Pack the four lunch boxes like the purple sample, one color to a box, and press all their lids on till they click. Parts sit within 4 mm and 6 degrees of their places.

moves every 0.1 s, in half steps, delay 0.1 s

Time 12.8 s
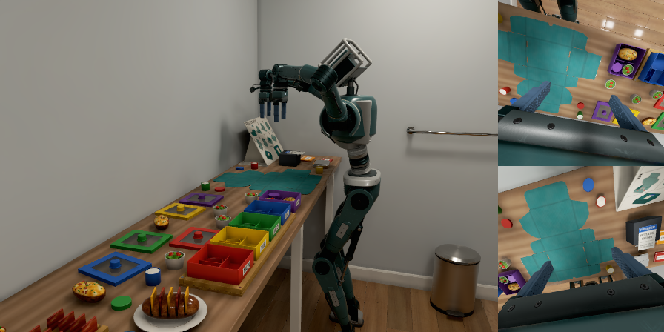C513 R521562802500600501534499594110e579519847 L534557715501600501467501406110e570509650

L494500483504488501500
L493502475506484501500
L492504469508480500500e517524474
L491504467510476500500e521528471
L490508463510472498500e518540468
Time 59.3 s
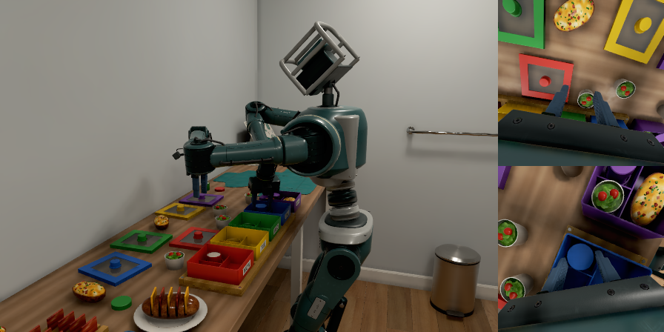C513 R509630626490594533596500528052e505544674 L454612603499600500538500593046e463560529

R500474502 L447514503500470498500
R501466504500500498500 L423528503500456498500
R511460522498512498500 L407544503500446500500
R523460551496528499500 L405552503500442502500
R535464581491542498500 L417550503500448502500
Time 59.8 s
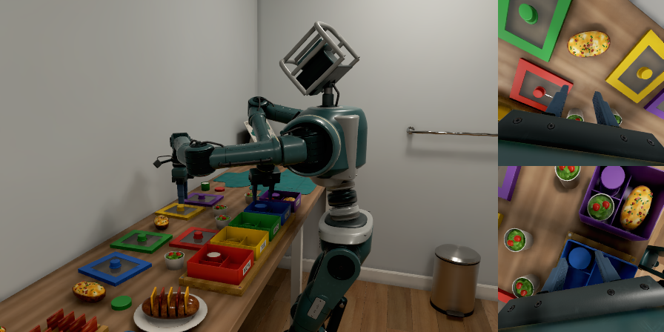C513 R510621629493594532598500522052e508540678 L435619604500600500501500600046e463563533

R543470603487552498500 L433544503500458500500
R540474616488558500500 L454532503500470500500
R533478622488562500500e653498628 L470520502500480502500
R527482621488560502500 L486508501
R527484623491558504500 L494502499500496502500
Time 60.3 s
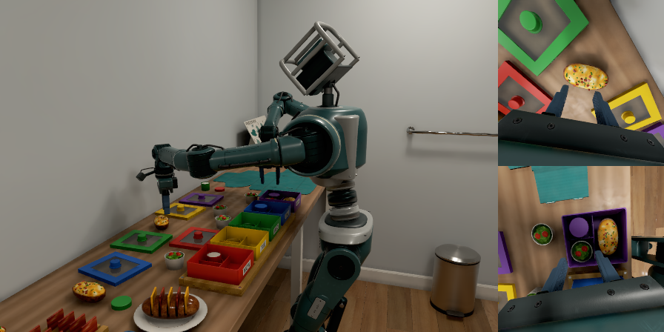C513 R520614658506598521596500471052e536536711 L421628605500600500471500596046e463567542

R537488621493556504500
R548490617493554506500
R562492612493556507500
R571494606493558507500
R563496610494558509500
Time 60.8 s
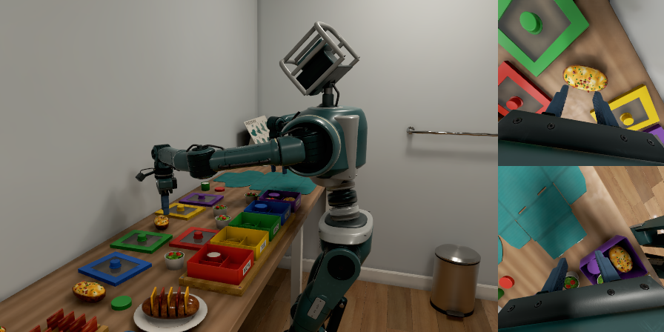C513 R533611689508599507568500426052e588550724 L421628605500600500470500595046e463567542

R550500614496558509500e618578449
R540502608498552509500e578558453
R533506591497544507500e554538465
R526506566499532504500e532520477
R515506544502520502500e516510489
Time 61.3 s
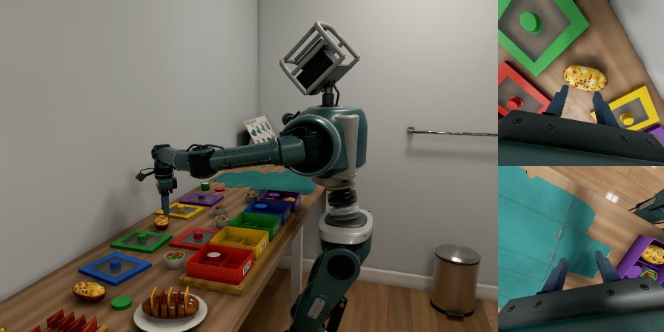C513 R546611715501600499527499404052e618568713 L421628605500600500470500596046e463567542

R507502523e505502497
R502500510502502500500e502500500
Re500500500
R500500500500500500500
R500502500 L500502500
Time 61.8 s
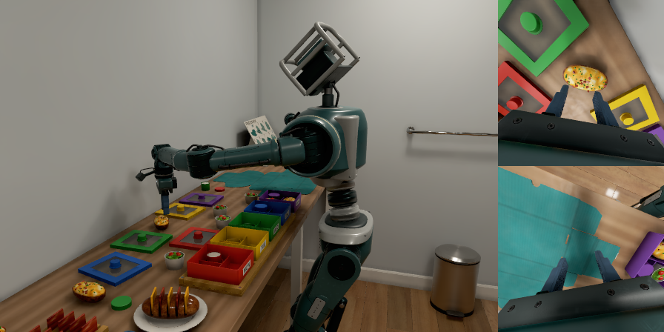C513 R547612719500600500521500402052e620570711 L421627605500600500470500596046e463567542

hold
hold
hold
L496502501500502500540
L494502499502502500540
L492504500502502500540
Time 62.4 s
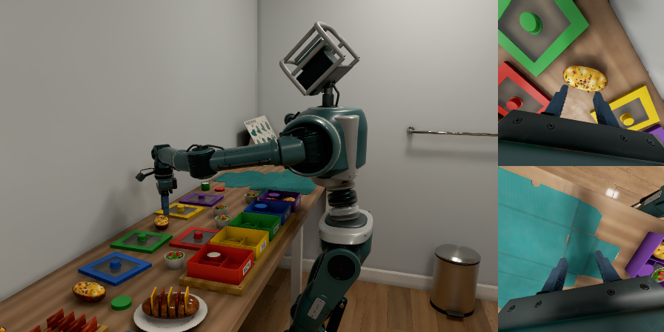C513 R547612719500600500521500402052e620570711 L421628605500600500471500596053e463567543

L490504500500502500540
L490504502500502500536
L490504502
L492506500
L494508499
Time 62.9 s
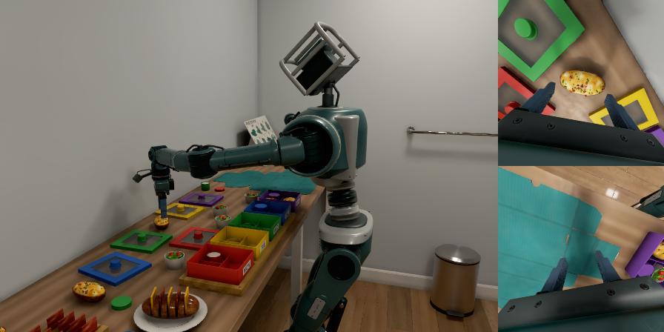C513 R547612719500600500521500402052e620570711 L418629605500600501472499596098e463568545

L494508499500502500500
L494508501
L496508503
L498510500
L500524498
